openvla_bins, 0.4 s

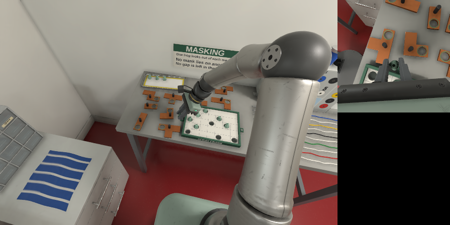R 55 11 793, -48 60 64, -17 -78 60, 21. Camera 703, 0 -61 -79

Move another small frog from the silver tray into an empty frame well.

154 169 113 128 103 97 35
